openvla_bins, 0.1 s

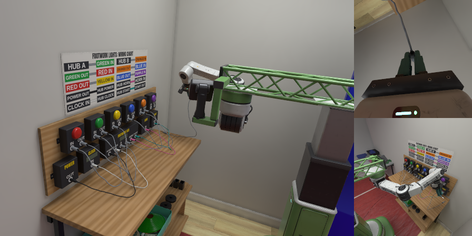R 108 -148 1702, 22 66 72, -84 -25 49, 14. Base. Camera 753, 9 -94 -33

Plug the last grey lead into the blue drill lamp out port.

132 108 119 134 121 122 1 128 128 128
